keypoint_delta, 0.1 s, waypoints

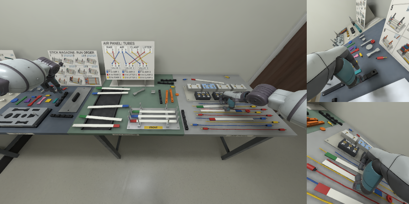R 496 565 469, -1 100 -1, 1 1 100, 11, tips 24 36 133, 26 80 136, 8 54 92. L -760 539 600, 0 100 0, 100 0 4, 13, tips 22 -34 153, 23 -81 155, 9 -55 93. Base. Head 0 48. Camera 1437, 0 74 67, 100 0 0

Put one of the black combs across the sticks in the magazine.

R501524499499501495499501504t500497500i499503500m500500500 L504528502495499500504499501t500499499i500500500m499500500 B500499500 E500500
